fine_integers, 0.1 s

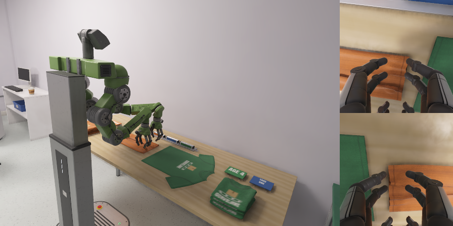R 339 -168 64, 0 7 -100, -6 100 7, 40, tips 18 -28 146, 18 28 146, -18 28 146, -18 -28 147. L 487 -154 67, 0 7 -100, 8 -99 -7, 40, tips 19 28 146, 18 -28 147, -18 -28 147, -18 27 147. Base. Camera -661 -1125 733, 77 57 -29, 60 -79 6
33854,-16850,6352,886,-31371,-1130,4026,1819,-2818,14645,1842,2808,14630,-1842,2800,14647,-1842,-2818,14654,48718,-15408,6700,-30657,-1306,21,3985,1855,2824,14642,1842,-2761,14665,-1842,-2799,14652,-1842,2743,14675,0,0,0

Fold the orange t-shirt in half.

33770,-16811,5523,368,-31356,-1338,4002,1819,-2868,14633,1842,2781,14626,-1842,2790,14652,-1842,-2813,14660,48574,-16236,5800,-30580,-705,-75,4016,1854,2836,14642,1842,-2793,14672,-1842,-2831,14658,-1842,2775,14682,-19,-23,-1
